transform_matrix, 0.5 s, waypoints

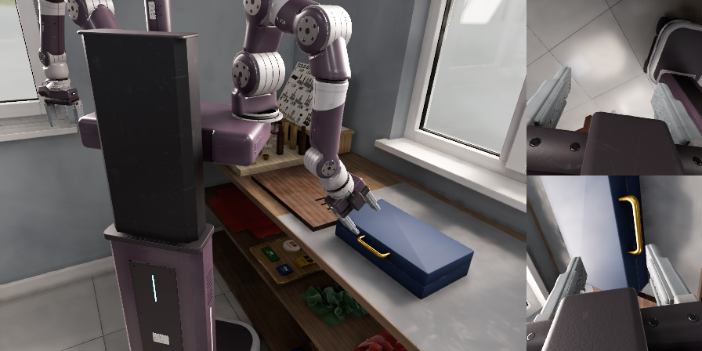R 13 -485 160, 36 -53 -77, -53 56 -63, 70. L 202 517 258, 0 0 -100, 0 -100 0, 94. Base. Camera -825 -400 645, 89 19 -42, 22 -97 3
right matrix: -0.767 -0.534 0.357 0.013 -0.637 0.564 -0.525 -0.485 0.079 -0.630 -0.773 0.160; gripper: 0.070
left matrix: 1.000 0.000 0.000 0.202 0.000 -1.000 -0.001 0.517 0.000 0.001 -1.000 0.258; gripper: 0.094
base: 0.000 0.000 0.000

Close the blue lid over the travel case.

right matrix: -0.764 -0.532 0.365 0.015 -0.641 0.565 -0.519 -0.485 0.070 -0.631 -0.773 0.183
left matrix: 1.000 0.000 -0.001 0.203 0.000 -1.000 -0.001 0.517 -0.001 0.001 -1.000 0.258
